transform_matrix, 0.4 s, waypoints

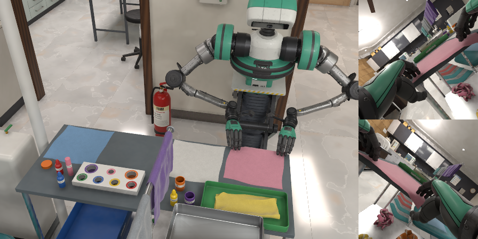R 396 -78 -9, 62 11 -78, 77 14 63, 52, tips 15 13 124, 21 80 125, 4 81 125, -13 81 122, -27 82 110. L 395 123 -8, 62 -11 -78, -77 14 -63, 53, tips 15 -13 125, 21 -80 125, 3 -81 126, -13 -80 122, -27 -83 109. Base. Camera 1743 -104 1115, -79 -15 -59, -19 98 1
right matrix: -0.174 0.766 0.618 0.396 0.985 0.136 0.107 -0.078 -0.002 0.628 -0.778 -0.009; gripper: 0.052; thumb: 0.015 0.013 0.124; index: 0.021 0.080 0.125; middle: 0.004 0.081 0.125; ring: -0.013 0.081 0.122; little: -0.027 0.082 0.110
left matrix: -0.177 -0.766 0.618 0.395 -0.984 0.143 -0.105 0.123 -0.007 -0.627 -0.779 -0.008; gripper: 0.053; thumb: 0.015 -0.013 0.125; index: 0.021 -0.080 0.125; middle: 0.003 -0.081 0.126; ring: -0.013 -0.080 0.122; little: -0.027 -0.083 0.109
base: 0.000 0.000 0.000

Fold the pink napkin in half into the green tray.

right matrix: -0.174 0.773 0.610 0.392 0.985 0.138 0.107 -0.078 -0.001 0.619 -0.785 -0.012; gripper: 0.038; thumb: 0.015 0.014 0.124; index: 0.020 0.076 0.125; middle: 0.005 0.073 0.123; little: -0.027 0.083 0.110
left matrix: -0.178 -0.771 0.611 0.392 -0.984 0.144 -0.105 0.123 -0.007 -0.620 -0.785 -0.011; gripper: 0.037; index: 0.021 -0.076 0.125; middle: 0.004 -0.075 0.124; little: -0.027 -0.082 0.109
